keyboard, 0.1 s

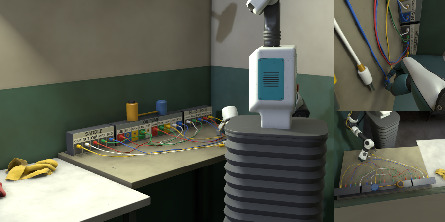R 330 609 2321, 54 73 42, -60 -1 80, 0, tips 15 37 124, 15 61 126, 6 44 70, -10 41 62, -21 40 56. Base. Camera 1442, 0 20 98, 100 1 0

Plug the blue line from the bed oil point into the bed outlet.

> a1 r2 middle 0 0 -2 ring 0 0 -1
